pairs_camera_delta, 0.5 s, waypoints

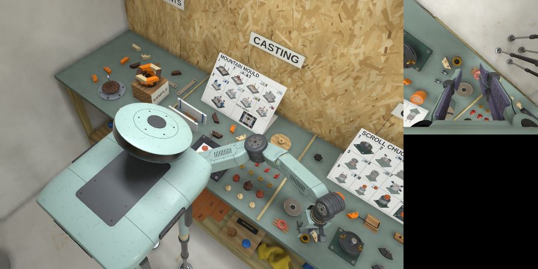R 406 375 1178, -6 59 81, -100 -1 -7, 37. Base. Camera 1318, 5 -59 -81

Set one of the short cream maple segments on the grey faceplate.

position x=+89 y=+30 z=+79 rotation rx=+0.8 ry=-10.5 rz=-15.1 grip=-7 | base forward=+0 left=+0 turn_left=+0.0
